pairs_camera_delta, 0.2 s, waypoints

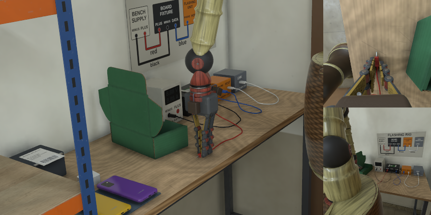R 129 127 1522, 7 95 30, -76 -15 64, 10. Camera 617, -7 -95 -31

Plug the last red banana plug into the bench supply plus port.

position x=-2 y=-18 z=-5 rotation rx=+0.3 ry=+4.8 rz=+1.4 grip=-10
